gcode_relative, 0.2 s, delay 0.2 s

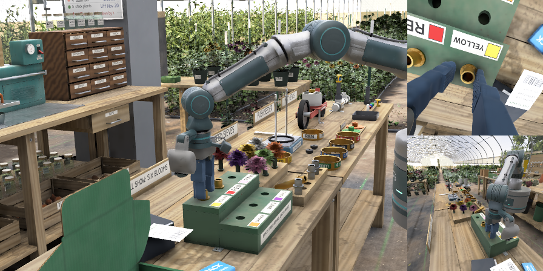R 744 201 128, 0 -1 -100, 37 93 0, 36. Base. Camera 642 1566 613, 6 -97 -23, -100 -6 -3

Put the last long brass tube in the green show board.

G91 G1 X-3.1 Y-3.7 Z23.1
